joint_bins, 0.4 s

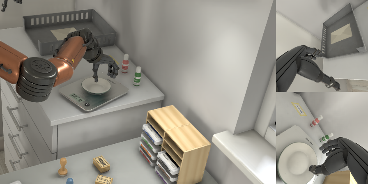R joints 94 85 85 107 -134 58 46, 448 -485 84, 5 -4 -100, 92 -39 6, 48, tips 13 9 105, 17 69 105, 4 70 106, -11 71 102. L joints -60 58 -48 106 35 5 -3, 523 -27 204, 0 0 -100, -100 0 0, 81, tips 13 10 103, 18 -89 104, 3 -89 105, -11 -90 102. Torso joints 242. Camera -822 -1105 973, 78 29 -55, 42 -90 12

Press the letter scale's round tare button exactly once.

190 140 123 177 96 109 133 153 128 128 128 128 128 128 128 128 128 128 128 128 128 128 128 128 128 129 128 255 128 128 128 128 128 128 128 128 128 128 128 128 127
